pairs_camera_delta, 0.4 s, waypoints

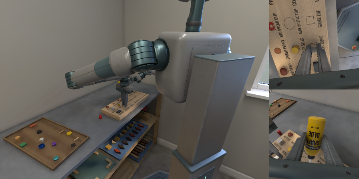R -100 -29 1195, -86 51 2, -6 -13 99, 42. L -80 120 1089, -3 92 40, 85 23 -48, 15. Base. Camera 614, 2 -92 -40

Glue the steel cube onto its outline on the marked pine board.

R: position x=+0 y=+0 z=+0 grip=-4 | L: position x=-1 y=+16 z=+5 rotation rx=-0.1 ry=-0.1 rz=+0.2 grip=-5
